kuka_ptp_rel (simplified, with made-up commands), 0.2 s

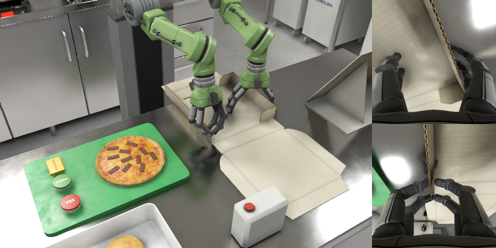R joints -7 21 33 40 149 96 69, 665 -136 45, 24 0 -97, 1 100 0, 5, tips 18 -13 142, 18 8 141, -18 6 140, -18 -8 141. L joints -14 28 18 45 36 -112 -68, 601 74 16, 1 1 -100, 48 88 1, 126, tips 18 74 146, 18 -74 147, -18 -74 146, -18 74 147. Torso joints 826. Base. Camera 1381 -633 780, -67 39 -63, 50 87 0

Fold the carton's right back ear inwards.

R: PTP_REL {A1 -0.05, A2 0.17, A3 -0.12, A4 -0.11, A5 0.02, A6 -0.06, A7 0.08}
R: GRIP(9.3)
R: SET_thumb({thumb_x 0.0, thumb_y -1.7, thumb_z 0.1})
R: SET_index({index_x 0.0, index_y -0.2, index_z -1.1})
R: SET_middle({middle_x 0.0, middle_y 1.3, middle_z -0.1})
R: SET_ring({ring_x 0.0, ring_y -1.4, ring_z -0.7})
L: PTP_REL {A1 -0.01, A2 0.12, A3 -0.09, A4 -0.11, A5 -0.05, A6 0.08, A7 -0.03}
L: GRIP(116.3)
